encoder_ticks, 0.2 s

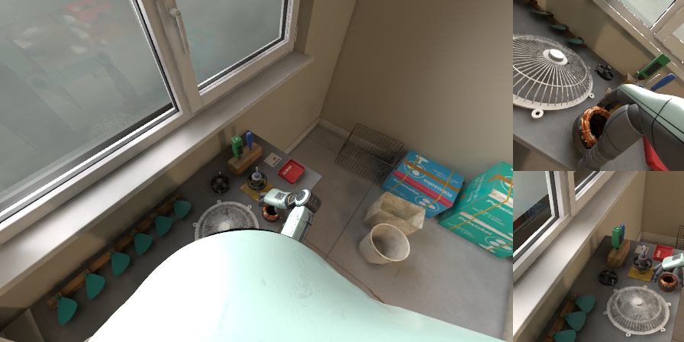R joints 36 1 95 36 -88 -77, 471 -131 44, 0 0 -100, 74 67 0, 109, tips 20 -8 149, 31 120 150, 8 120 150, -13 49 79. Torso joints 766. Base. Head -8 56. Camera 101 -9 935, 56 -7 -83, -13 -99 0
2459,2057,3134,2458,1049,1175,109,20,-8,149,31,120,150,8,120,150,-13,49,79,766,0,0,2048,1962,2684

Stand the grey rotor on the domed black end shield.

2459,2057,3169,2458,1020,1196,99,20,-2,149,31,113,150,8,113,150,-13,48,79,766,0,0,2048,1961,2685
